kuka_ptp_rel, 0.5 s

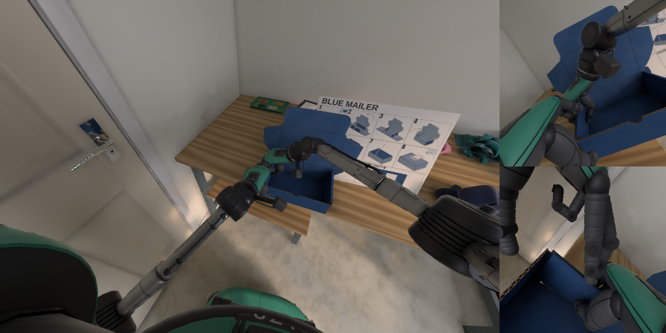R joints 64 18 -74 63 88 -47 -51, 566 34 808, 12 6 -99, 17 98 8, 3, tips 18 41 121, 24 58 124, 4 60 123, -13 61 121, -27 63 109. L joints 2 17 -31 122 -11 -54 42, 463 33 863, 35 -27 -90, -93 2 -37, 77, tips 15 -13 124, 21 -106 124, 4 -106 125, -13 -107 121, -21 -38 54. Torso joints 276. Base. Head 12 42. Camera 121 17 1329, 66 15 -74, 21 -98 -2

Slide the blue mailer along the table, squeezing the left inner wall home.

R: PTP_REL {A1 0.10, A2 -0.28, A3 0.04, A4 -0.35, A5 0.03, A6 -0.06, A7 -0.08}
R: GRIP(0.0)
R: SET_thumb({thumb_x -0.6, thumb_y 3.5, thumb_z -2.7})
R: SET_index({index_x -0.3, index_y -1.4, index_z -0.5})
R: SET_middle({middle_x -0.4, middle_y -3.4, middle_z -1.1})
R: SET_ring({ring_x 0.8, ring_y -1.4, ring_z -0.1})
R: SET_little({little_x -0.2, little_y -3.8, little_z 0.1})
